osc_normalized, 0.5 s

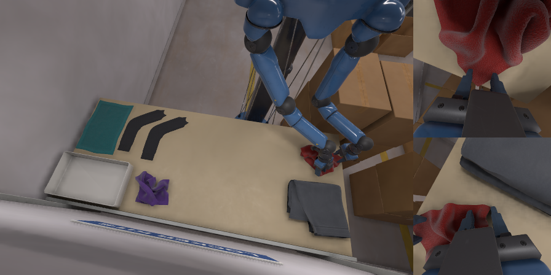R 475 278 24, 35 24 -91, 56 -83 0, 40. L 377 412 19, 0 0 -100, -99 -16 0, 42. Base. Camera 809 -403 1186, -42 -1 -91, -4 100 0

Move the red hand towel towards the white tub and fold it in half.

[0.010, 0.009, -0.028, 0.000, 0.000, 0.000, 0.14, 0.001, 0.000, -0.017, 0.000, 0.000, 0.000, 0.10, 0.000, 0.000, 0.000]
